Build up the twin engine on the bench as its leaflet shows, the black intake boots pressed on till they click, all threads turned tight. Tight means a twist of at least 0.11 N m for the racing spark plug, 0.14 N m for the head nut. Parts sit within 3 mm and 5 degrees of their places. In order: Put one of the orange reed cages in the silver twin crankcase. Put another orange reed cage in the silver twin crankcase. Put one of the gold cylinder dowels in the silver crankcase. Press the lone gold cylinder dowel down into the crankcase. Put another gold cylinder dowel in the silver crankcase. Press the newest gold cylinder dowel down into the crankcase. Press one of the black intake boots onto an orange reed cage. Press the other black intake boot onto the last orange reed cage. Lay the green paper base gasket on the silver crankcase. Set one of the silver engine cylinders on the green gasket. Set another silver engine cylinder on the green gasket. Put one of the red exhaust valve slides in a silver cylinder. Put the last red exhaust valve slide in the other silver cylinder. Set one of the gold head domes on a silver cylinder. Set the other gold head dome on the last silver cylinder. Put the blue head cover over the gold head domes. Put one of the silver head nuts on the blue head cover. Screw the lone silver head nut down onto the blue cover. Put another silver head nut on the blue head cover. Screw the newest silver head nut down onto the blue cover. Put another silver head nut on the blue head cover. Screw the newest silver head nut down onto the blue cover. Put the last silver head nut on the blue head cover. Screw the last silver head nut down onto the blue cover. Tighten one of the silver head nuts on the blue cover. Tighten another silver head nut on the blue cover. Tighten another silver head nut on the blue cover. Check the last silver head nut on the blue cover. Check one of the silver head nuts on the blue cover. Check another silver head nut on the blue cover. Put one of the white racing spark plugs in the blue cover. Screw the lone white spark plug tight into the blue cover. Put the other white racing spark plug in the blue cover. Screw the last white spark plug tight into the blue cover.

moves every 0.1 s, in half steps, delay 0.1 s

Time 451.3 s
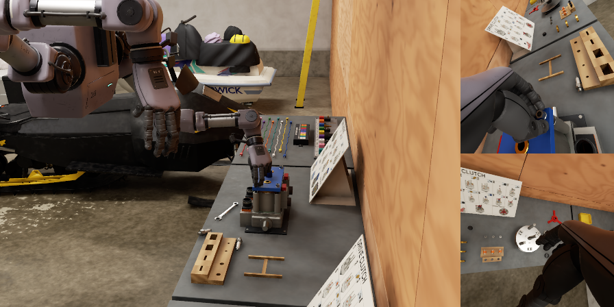C519 R458574500464589529562546436096t515488623i526605624m505606625r484606622l460602603e379516495 L517689706499600501465498594015t515469625i522437625m505439625r488458556l472461552e437627717

L498500498498384498500i500501500r500501504l500501503
L500500496498384496500m500499500r500501505l500501504
L502498498500384496500r500501505l500501504
L502500498500386498500r500501504
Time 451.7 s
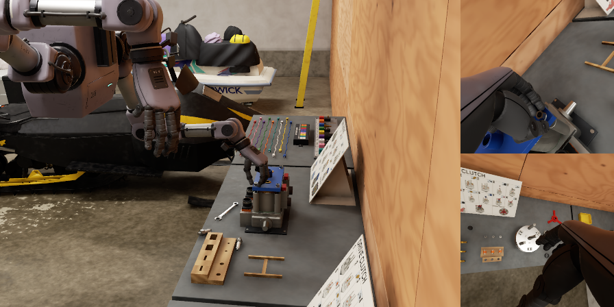C519 R458574500464589529562546436096t515488623i526605624m505606625r484606622l460602603e379516495 L517689706499600500404499527016t515469625i522437625m505438625r489460561l473462556e413636712

L502500500500384498500r500500503l500500503
L502500500502384500500r500500503
L502500498502386500500
L502500498502384500500l500500501
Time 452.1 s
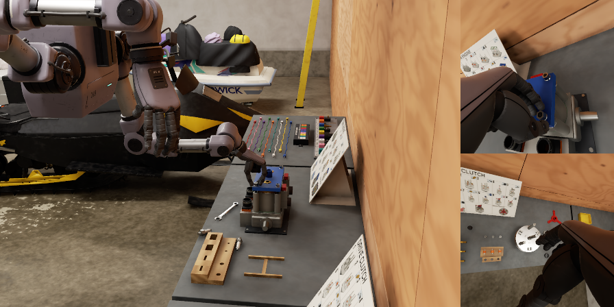C519 R458574500464589529562546436096t515488623i526605624m505606625r484606622l460602603e379516495 L517689706499600499411499455016t515469625i522437625m505438625r489460565l473462559e413641697

L500500498502386500500
L502500500502384500500
L502500500502384502500
L502498500502386502500
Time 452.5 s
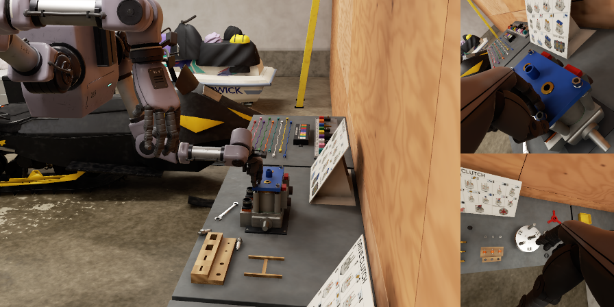C519 R458574500464589529562546436096t515488623i526605624m505606625r484606622l460602603e379516495 L517689706501600499473499404016t515469625i522438625m505438625r489460566l473462559e425639682

L502498500502384502500
L500500500500384502500t500498500i500502500m500501501
L500498500500384502500t500494500i500505500m500504501
L498498500500390502500t500499500
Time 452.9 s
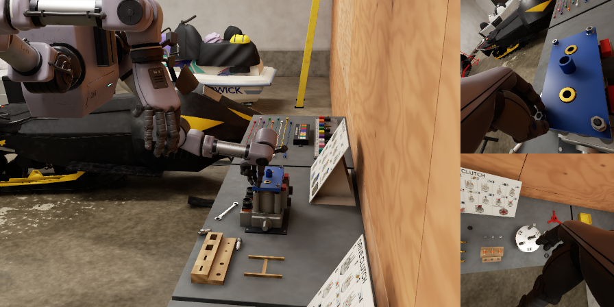C519 R458574500464589529562546436096t515488623i526605624m505606625r484606622l460602603e379516495 L517689706501600500554499416015t514469625i522439625m505438625r489460566l473462559e447629677

L498498502500426502500m500506500
Li500499500m500506500
L498502498500534502500t500497499i500502499m500502499
L502500500500586500500t500491498i500504499m500502498r500500499l500500499
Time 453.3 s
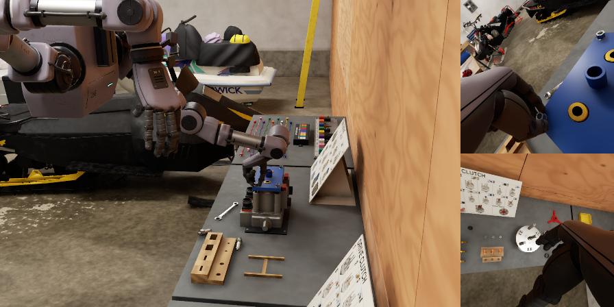C519 R458574500464589529562546436096t515488623i526605624m505606625r484606622l460602603e379516495 L517689706500600500583500444010t515468625i521441626m505445626r489460566l473462559e462618679

L500502500500610500500t501490497i500506498m500503497r500500497l500500497
L500500500500616500500t501490497i499506498
L500500500502616500500t501490497i499507498m500504498r500500497
L498500502502616498500t501489497r500500497l500500498
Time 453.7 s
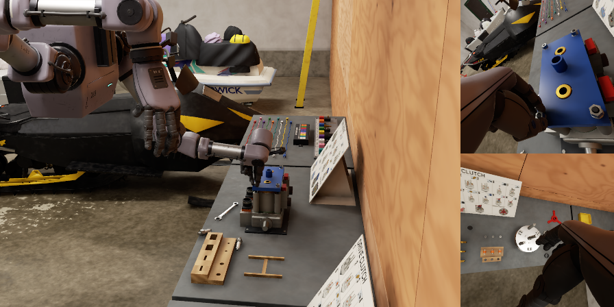C519 R458574500464589529562546436096t515488623i526605624m505606625r484606622l460602603e379516495 L517689706500600499518499402006t515464624i521442625m505445624r489460563l473462557e444632677

L498498502500614498500t501487496i499508498m500505498l500500498
L500498502500614498500m500504498r500500497l500500498
L500500502502614498500i499508497r500499497l500500498
L500500502502616498500l500499498
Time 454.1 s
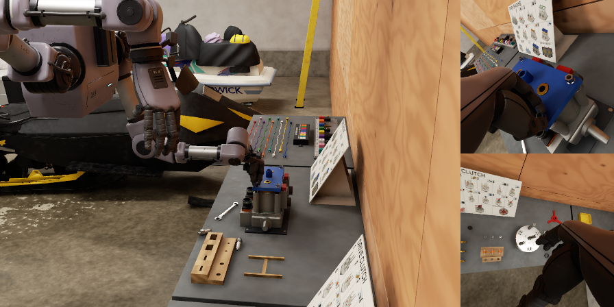C519 R458574500464589529562546436096t515488623i526605624m505606625r484606622l460602603e379516495 L517689706500600500440499420005t516464624i521443626m505445624r489460560l473462555e422640683

L500500502500618500500
L500498502500616500500r500499498l500499498
L500498502498616498500
L500500502498614498500
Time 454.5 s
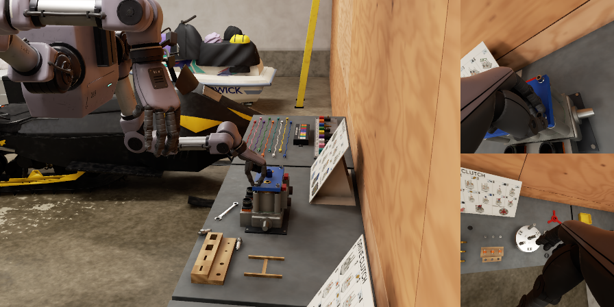C519 R458574500464589529562546436096t515488623i526605624m505606625r484606622l460602603e379516495 L517689706499600501400500492005t516464624i521443625m505445624r488459557l473461552e412640700

L500500502498616500500r500499499l500499499
L500500502498614500500
L500500502498616500500
L500498502498618500500
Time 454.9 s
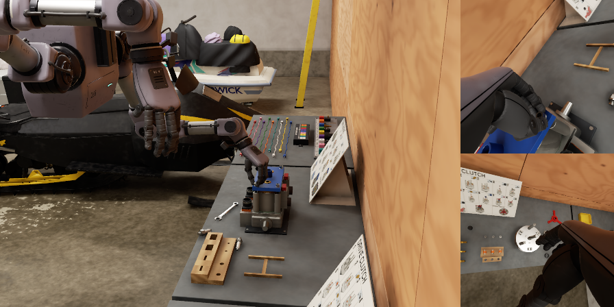C519 R458574500464589529562546436096t515488623i526605624m505606625r484606622l460602603e379516495 L517689706500600501427500568005t516464624i521443625m505445624r488457556l472460551e419633718

L502498502498616502500
L502500502500616502500t500491497i500506498m500502499
L502500500500614500500t500497499i500502499m500501499
L500500500500608502500t500501500i500501500m500499500
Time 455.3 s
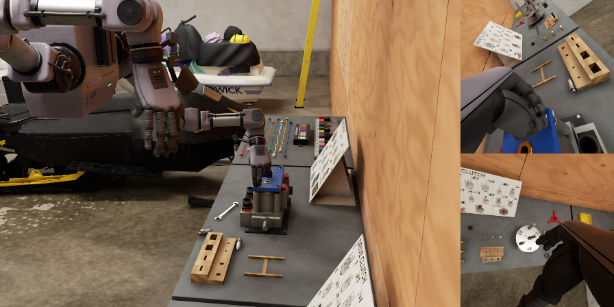C519 R458574500464589529562546436096t515488623i526605624m505606625r484606622l460602603e379516495 L517689706501600500502500600005t516464624i521442626m505445624r488457556l472460551e441625715

L500500498500574502500i500501500
L498500498500538502500t499501500i500500499m500499500
Lt499501500m500499500
Lt499503500i500497500m500497500
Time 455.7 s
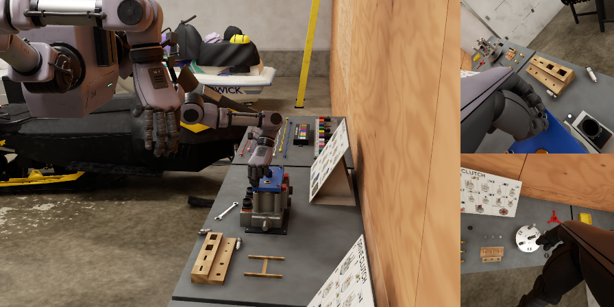C519 R458574500464589529562546436096t515488623i526605624m505606625r484606622l460602603e379516495 L517689706501600499547500589009t516466624i522440625m505443625r488457556l472460551e460615703

Lm500496500
Lt500503500
L500500500500492500500i500499500m500499500
L500502500500454500500t500500499
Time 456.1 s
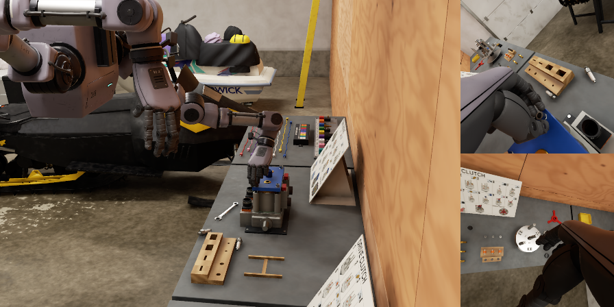C519 R458574500464589529562546436096t515488623i526605624m505606625r484606622l460602603e379516495 L517689706500600500546500589015t516469624i522438626m505440625r488457556l472460551e460615703

L500502502502412500500t500499500m500499500r500501503l500501503
L496502502500392500500r500502504l500501504
L498500498498386498500
L498500498496384498500
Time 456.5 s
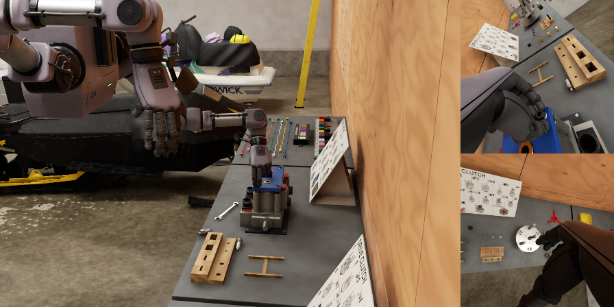C519 R458574500464589529562546436096t515488623i526605624m505606625r484606622l460602603e379516495 L517689706500600502486498599015t516469624i522437625m505439625r488459559l473461554e443625713

L498500498498384498500r500500501
L500500498498386498500r500500502l500501501
L500500498500386496500
L502498502500386498500i500503499
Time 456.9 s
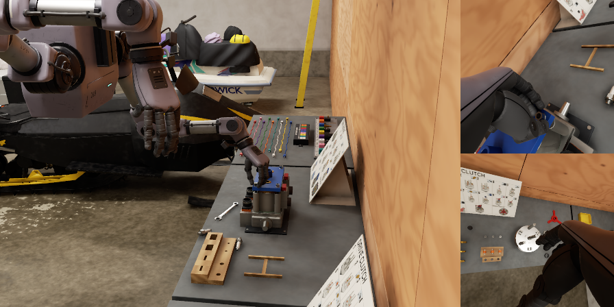C519 R457574500464589529562546436096t515488623i526605624m505606625r484606622l460602603e379516495 L517689705499600500417499555017t516468624i522434626m505439625r489459561l473462555e420632718

L503498508502384498500i500505499
L505498514504384500500m500499501
L504498520506384500500i500503499
L500498528506386502500
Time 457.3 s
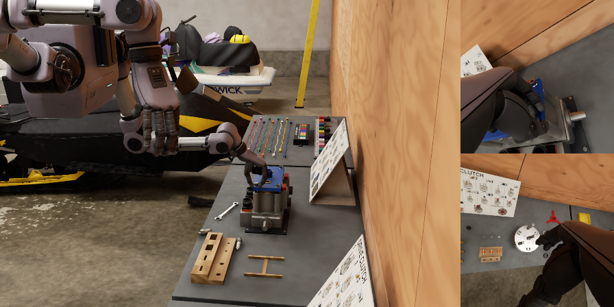C519 R457573499464589529562545436096t515488623i526605624m505606625r484606622l460602603e378516495 L517689703500600499403500475015t516468624i522440625m505438625r489459561l473462556e412640701

L500500504502384500500i500498500r500500501l500500501
L504500494500384500500t499500500r500500503l500500502
L502500498502386502500l500500502
L500500500502384504500l500500502
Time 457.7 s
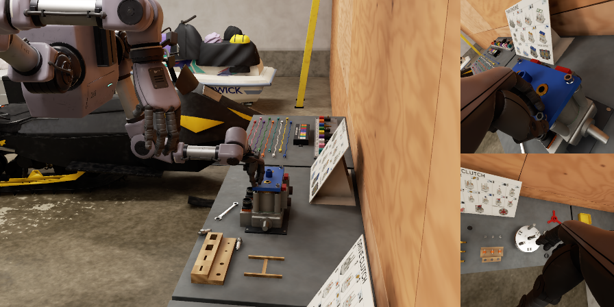C519 R458574500464589529562546436096t515488623i526605624m505606625r484606622l460602603e379516495 L517689706501600499464500407016t515469624i522438625m505438625r489459564l473462557e425639682

L502500498500386502500
L500500498500384502500
L498500500500386504500t500498500i500501500m500501500r500501502l500500501
L500500498498386504500t500495500i500504500m500505500
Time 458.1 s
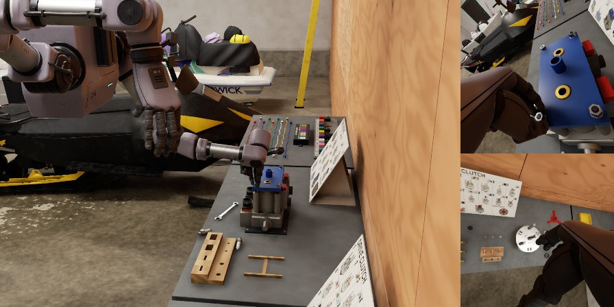C519 R458574500464589529562546436096t515488623i526605624m505606625r484606622l460602603e379516495 L517689706501600500544500410016t514469625i522438625m505438625r489460565l473462559e447629677

L500498500498390502500t501499500
L498498500500428502500i500504500m500499500
Lt505493499i500500499m500500499
L500500502498532502500t506486497i500503499m500503499r500499498l500500499
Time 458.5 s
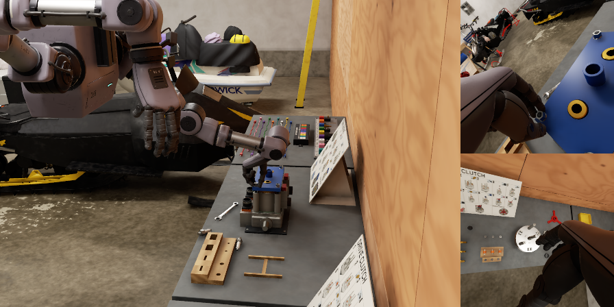C519 R458574500464589529562546436096t515488623i526605624m505606625r484606622l460602603e379516495 L517689705501600501584500445016t509471625i522441625m505441625r489460566l473462559e461619679

L500500504498584502500t507481495i500505498m500506498r500500497l500500497
L496500504500608502500t506481495i499507498m500506498r500500497
L498500502500616500500t505484495r500500497
L500500502502616500500r500500497l500500498
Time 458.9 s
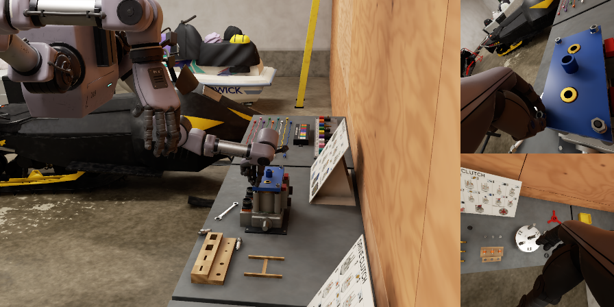C519 R458574500464589529562546436096t515488623i526605624m505606625r484606622l460602603e379516495 L517689705500600500539500408005t513463624i522441625m505444624r489460563l473462557e449628677

L500500504502616500500r500500497l500500498
L500500504500616500500r500500497l500500498
L500500504500614500500t502488496r500499497l500499498
L500498502500618500500t502487496r500499497l500499498
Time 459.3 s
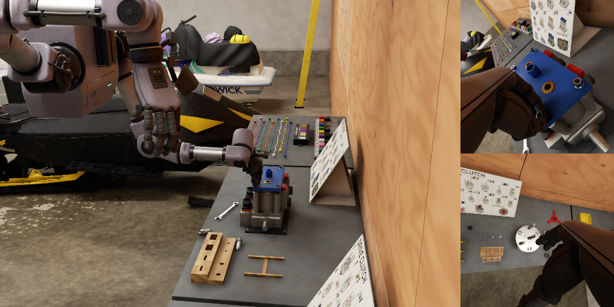C519 R458574500464589529562546436096t515488623i526605624m505606625r484606622l460602603e379516495 L517689706500600500458499409005t513463624i521441625m505445624r489460559l473462554e427639681

L502500502500616498500
L502500502500618498500r500499498l500499498
L502500502500618498500
L502500502500618498500
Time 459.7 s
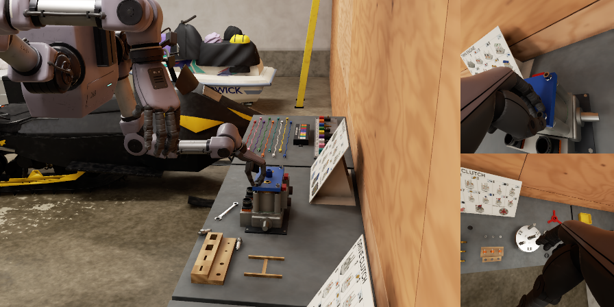C519 R458574500464589529562546436096t515488623i526605624m505606625r484606622l460602603e379516495 L517689706499600500404500471005t513463624i522441625m505445623r488458557l472461552e413641695

L502500500500616500500
L502500500498616500500
L502500500498618500500t501488496r500499500l500499499
L502500498498616500500
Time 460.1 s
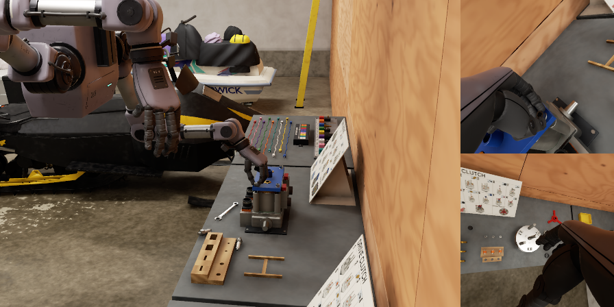C519 R458574500464589529562546436096t515488623i526605624m505606625r484606622l460602603e379516495 L517689706500600501414499551005t513463624i522441625m505445623r488458556l472460551e415635715

L502500498498616500500
L500500498498618500500
L500500498498618500500t500491497m500502500
L500500498498614502500t500497499i500502499m500501500
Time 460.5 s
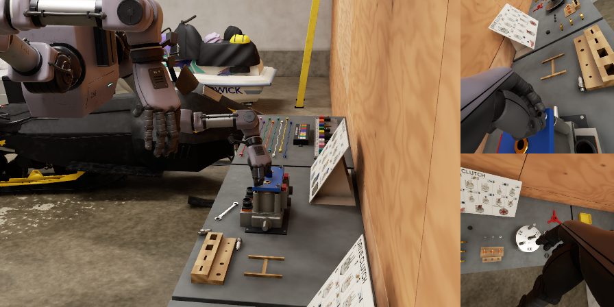C519 R458574500464589529562546436096t515488623i526605624m505606625r484606622l460602603e379516495 L517689706501600501481499598005t513463624i522441625m505445624r488457556l472460551e435627717

L500500498498610502500t500501500i500499500m500500499
L498500496498576502500m500499499
Lt500501500
L498502500500472500500t500501500i500499500m500498501
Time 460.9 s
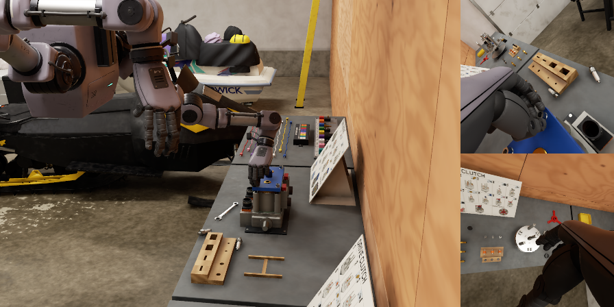C519 R458574500464589529562546436096t515488623i526605624m505606625r484606622l460602603e379516495 L517689706500600500543500590008t513465624i522439625m505444623r488457556l472460551e458617705

L500502500500422500500t500502500i500498500m500497501
L494502500500398502500m500498500
L496500498498396500500t501502500
L498500496498394498500t501502500i500498500
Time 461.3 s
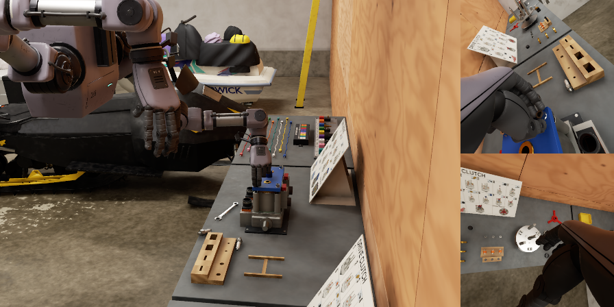C519 R458574500464589529562546436096t515488623i526605624m505606625r484606622l460602603e379516495 L517689706499600501489499599011t512466624i522438625m505441624r488457556l472460551e444624713

L498500498498394498500i500501500
L500500498498392498500i500502500
L500500498498396498500m500499501r500501502l500501502
L500500496500396496500
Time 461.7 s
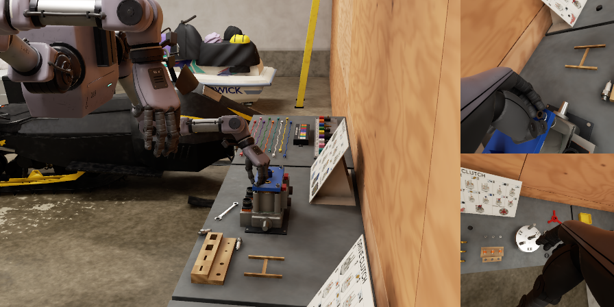C519 R458574500464589529562546436096t515488623i526605624m505606625r484606622l460602603e379516495 L517689706499600500422499563012t513467624i522439625m505442623r488457556l472460551e422631719

L500500498500396498500m500498501r500501503l500501503
L502500498500394498500i500499500r500501503l500501503
L502500500502392498500
L500502498502394500500t501501500r500501502
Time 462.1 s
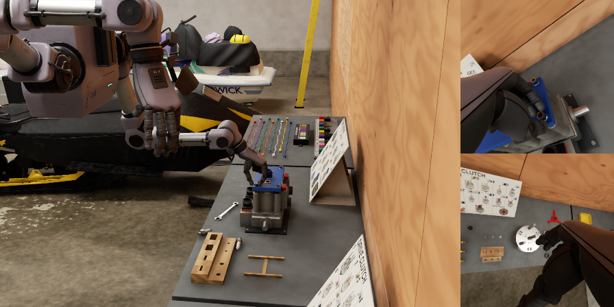C519 R458574500464589529562546436096t515488623i526605624m505606625r484606622l460602603e379516495 L517689706500600499400500491013t513467624i522439625m505440624r488459560l473461554e412639706

L502500498502394500500t502500501m500500501r500501506l500501505
L502500498502392500500t501496501i500503501m500503501
L502500498502400502500t501498501m500504501
L502500500502430502500t501500499i500504500m500505500
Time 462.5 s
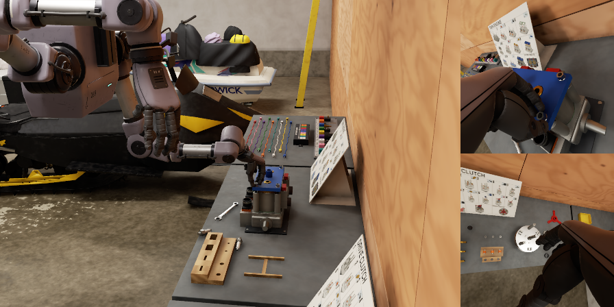C519 R458574500464589529562546436096t515488623i526605624m505606625r484606622l460602603e379516495 L517689706501600499435500424013t514468625i522440625m505441625r489460565l473462559e417641688

L500500500502464502500t501501499i500502500m500505500
Lt500495499i500502499m500501499
Lt500490498i500504498m500502498r500500499l500500499
Lr500500497l500500497
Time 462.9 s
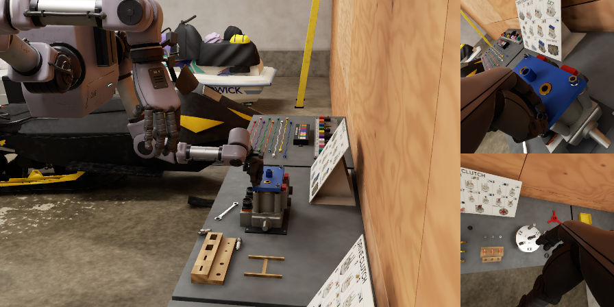C519 R458574500464589529562546436096t515488623i526605624m505606625r484606622l460602603e379516495 L517689706500600500455500411008t515466624i521442625m505445625r489460566l473462559e424640682

Lt501492498
L500500500500506500500t501491497i499506498m500502499r500500497
L500502500500542500500t502490497i499507498m500503499r500500497l500500498
L500502502500582500500t502490497l500500498
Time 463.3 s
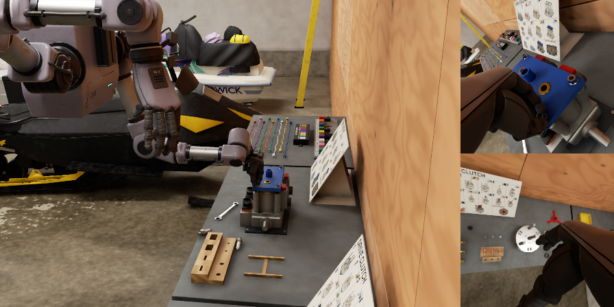C519 R458574500464589529562546436096t515488623i526605624m505606625r484606622l460602603e379516495 L517689706500600500450500413006t515464624i521442625m505445624r489460563l473462557e423640682

L500500502500602500500t502489497r500500497l500500498
L500500502500608498500t501487496i499507498m500503499r500499497l500500498
L500502502500606498500t500486496i499508498l500499498
L500502502500606500500t500486495r500499497l500499498
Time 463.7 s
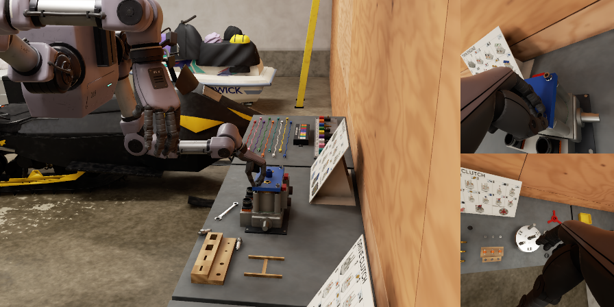C519 R458574500464589529562546436096t515488623i526605624m505606625r484606622l460602603e379516495 L517689706500600500405500468005t516464624i521442625m505446624r488459559l473462554e413641695

L500502500498608500500i499508497r500499498l500499498
L500502500498606500500t500485495
L500502502498608500500
L500502500498606500500r500499499l500499499
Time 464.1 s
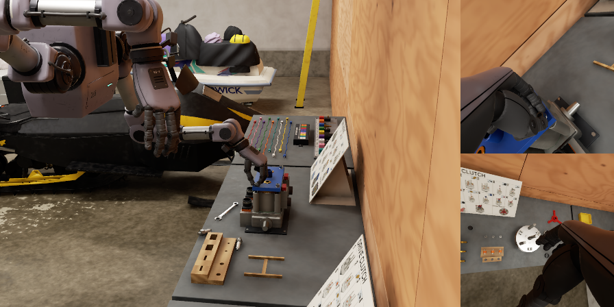C519 R458574500464589529562546436096t515488623i526605624m505606625r484606622l460602603e379516495 L517689706500600501410500544004t516464624i521442625m505447624r488458557l473461552e414636713

L500502500498606500500
L500500500498606500500
L502500500498608500500
L502502500500606502500t499490497i500506498
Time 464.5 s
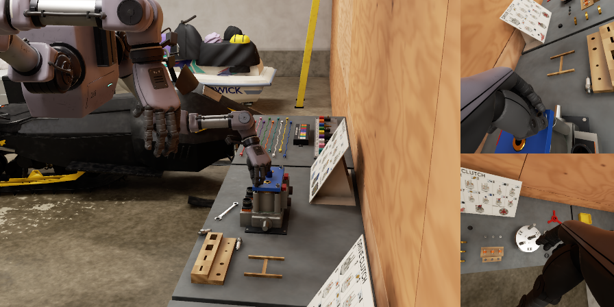C519 R458574500464589529562546436096t515488623i526605624m505606625r484606622l460602603e379516495 L517689706501600500476500597004t517463624i521441625m505446624r488457556l472460551e436627717

L500502498500608502500t499497499i500503499m500501499
L500502498500600502500t499501500i500501500m500499500
L498502496500570502500t499501500i500501500
L494502496500536502500t500501500i500501500m500498501
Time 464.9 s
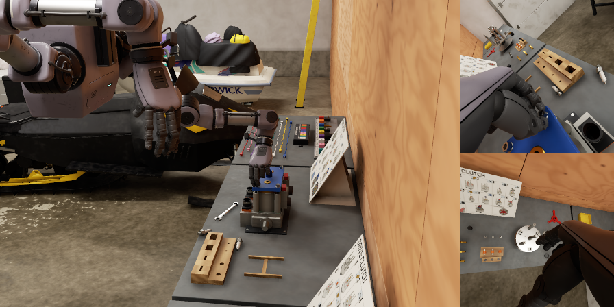C519 R458574500464589529562546436096t515488623i526605624m505606625r484606622l460602603e379516495 L518689706501600499538500593006t516464624i522440626m505447624r488457556l472460551e455619707

L494502500502514502500t500501500i500499500m500498501
Lt500503499i500497499m500496500
Li500496500m500495500
Lt501503500i500496500m500497500
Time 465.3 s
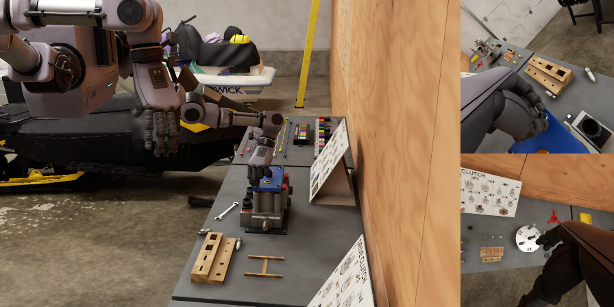C519 R458574500464589529562546436096t515488623i526605624m505606625r484606622l460602603e379516495 L517689706500600500547500588011t516467624i522439625m505443624r488457556l472460551e461615703

hold
Lt500500501
Lt500499500
hold
L498502498i500501500
Lt500499500i500502500
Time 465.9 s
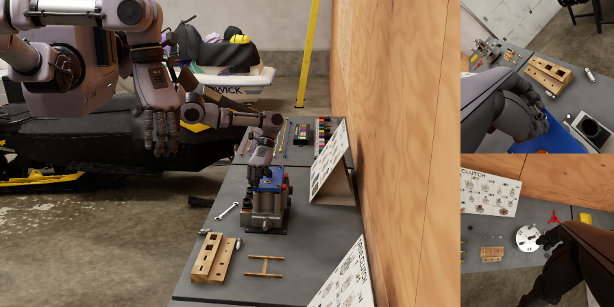C519 R458574500464589529562546436096t515488623i526605624m505606625r484606622l460602603e379516495 L517689706500600500547500588015t516468624i522436625m505441625r488457556l472460551e460615703

hold
hold
hold
L500488500
L500476500t499500500i500499500m500499500r500500501
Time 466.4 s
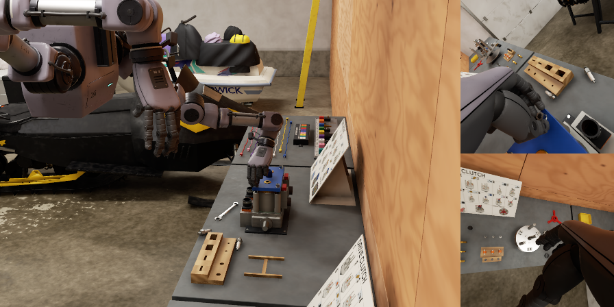C519 R458574500464589529562546436096t515488623i526605624m505606625r484606622l460602603e379516495 L517689706500600500547500588014t516468624i522437625m505441625r488457556l472460551e460616703

L500472500t499502500i500498500m500495500r500502505l500501504
L500478500t499503500r500503506
Lm500496501r500502507l500501504
L500496500i500499500r500501505l500501504
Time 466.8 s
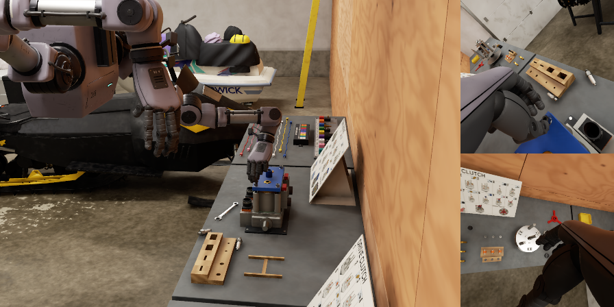C519 R458574500464589529562546436096t515488623i526605624m505606625r484606622l460602603e379516495 L517684706500600500547500588018t516470624i522436625m505437625r488459560l473461554e457617705

Lr500500504l500501504
hold
Ll500501502
Lt500505501i501494501m500503497
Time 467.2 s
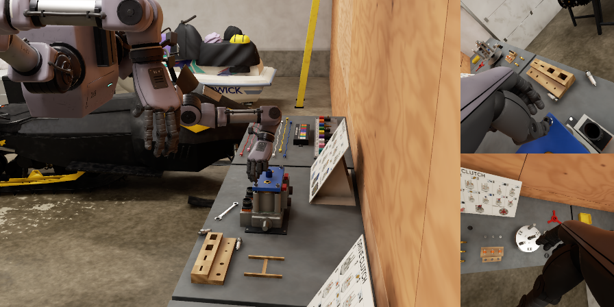C519 R458574500464589529562546436096t515488623i526605624m505606625r484606622l460602603e379516495 L517684706500600500547500588020t515471624i522435625m505436626r489460565l473462559e457618705

Lt499517503i501481503m500515485
Lt500531501i503469501m500519469
Lt500535498i503468498m500516459
Lt500526496i502479496m500507468
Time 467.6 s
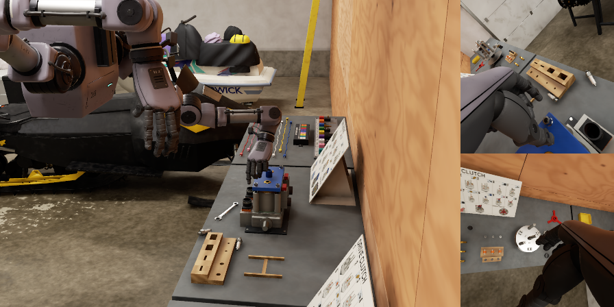C519 R458574500464589529562546436096t515488623i526605624m505606625r484606622l460602603e379516495 L517684706500600500547500588046t515493627i524410628m505453602r489460566l473463559e457618705

hold
Lm500501494
Lm500499496
L500500500500498500500t500499501i500499500
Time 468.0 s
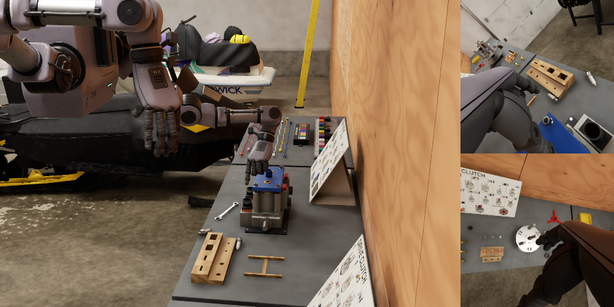C519 R458574500464589529562546436096t515488623i526605624m505606625r484606622l460602603e379516495 L517684706500600500547500588068t515512623i525400626m505457577r489460566l473463559e457618705

L500500500500490500500t501495502i500502500m500499498
L500502500500478500500t500491502i499506500
L498502502500462500500t500489501i499509499
L500500502498448500500t500489500i499509497
